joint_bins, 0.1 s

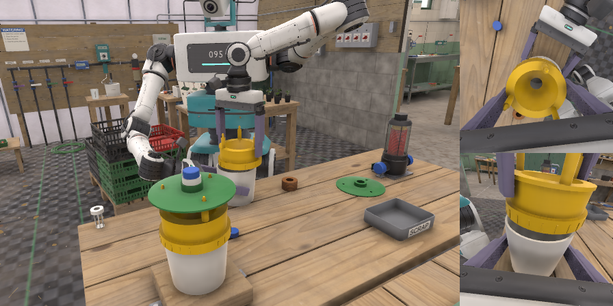R joints 39 8 -48 64 -77 83 -89, 379 111 53, -47 81 -34, 87 50 -1, 109. L joints 118 32 -116 117 -73 71 51, 379 120 162, -1 0 -100, -42 -91 0, 117. Torso joints 353. Base. Camera 1212 280 452, -92 -21 -34, -21 98 -3

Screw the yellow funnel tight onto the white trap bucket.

128 128 128 128 128 128 128 205 127 127 128 127 127 127 129 220 128 128 128 128
